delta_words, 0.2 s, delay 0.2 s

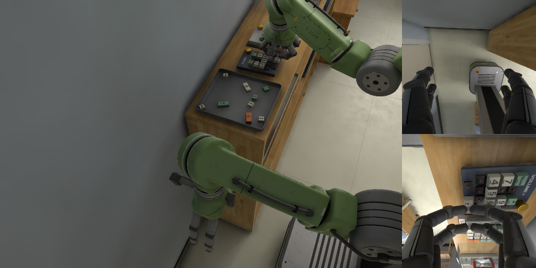R 193 707 797, 13 95 28, -91 0 41, 3, tips 18 -10 131, 18 9 130, -18 10 130, -18 -9 130. L -32 686 248, 0 100 0, 43 0 90, 126, tips 18 74 147, 18 -74 147, -18 -74 147, -18 74 147. Base. Camera 749, -8 82 56, 100 9 0

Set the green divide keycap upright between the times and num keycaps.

R left 12 up 1 near 19 tipaway 0 open 12t500494500i500507500m500506500r500493500 L right 0 B500500500
